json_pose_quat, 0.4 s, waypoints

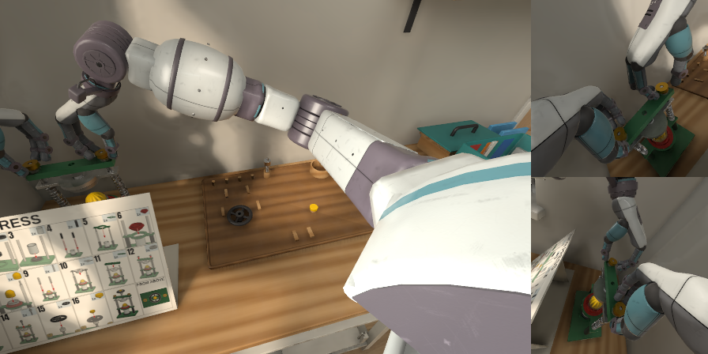R 796 -196 296, 0 -2 -100, 89 46 -1, 36, tips 21 30 153, 34 87 154, 9 87 154. L 885 -74 296, -1 1 -100, -60 80 1, 35, tips 22 -30 153, 34 -85 154, 9 -85 154. Base. Head -52 42. Camera 181 -66 637, 46 -59 -66, -79 -62 0
{"right": {"position": [0.796, -0.196, 0.296], "rotation": [0.002, 0.522, 0.853, -0.008], "gripper": 0.036, "thumb": [0.021, 0.030, 0.153], "index": [0.034, 0.087, 0.154], "middle": [0.009, 0.087, 0.154]}, "left": {"position": [0.885, -0.074, 0.296], "rotation": [0.003, 0.316, -0.949, -0.004], "gripper": 0.035, "thumb": [0.022, -0.030, 0.153], "index": [0.034, -0.085, 0.154], "middle": [0.009, -0.085, 0.154]}, "base": [0.000, 0.000, 0.000], "head": [-0.907, 0.725]}

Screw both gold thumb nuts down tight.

{"right": {"position": [0.797, -0.198, 0.297], "rotation": [0.000, 0.191, 0.982, -0.002], "gripper": 0.030, "thumb": [0.021, 0.034, 0.153], "index": [0.034, 0.083, 0.155], "middle": [0.009, 0.083, 0.154]}, "left": {"position": [0.886, -0.073, 0.297], "rotation": [-0.001, 0.628, -0.778, -0.001], "gripper": 0.031, "thumb": [0.022, -0.033, 0.153], "index": [0.034, -0.083, 0.154], "middle": [0.009, -0.082, 0.154]}}
